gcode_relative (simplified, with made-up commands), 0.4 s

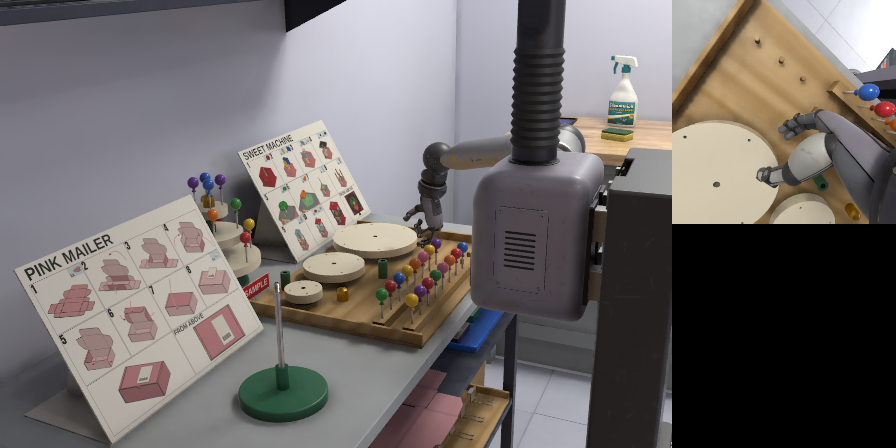R 432 -555 82, 74 -20 -64, -62 17 -77, 54, tips 13 6 105, 20 73 106, 5 73 105, -9 34 55. Base. Camera -163 1025 676, 43 -84 -32, -90 -44 -3

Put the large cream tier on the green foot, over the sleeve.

G91 G1 X7.1 Y-2.6 Z-6.5 A0.0 B0.0 C0.0 S54.6
